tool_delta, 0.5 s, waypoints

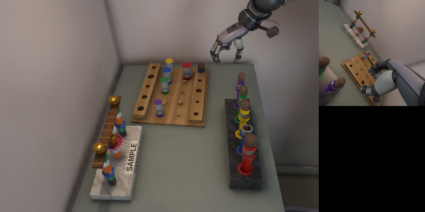R 156 489 698, 0 100 -1, -100 0 4, 37, tips 13 14 105, 20 64 105, 6 65 105, -8 34 55. Base. Camera 687, -7 68 73, 99 10 0

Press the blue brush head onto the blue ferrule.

R313564600499498545501t500500500i500500500m499499500r500500500 B500500500
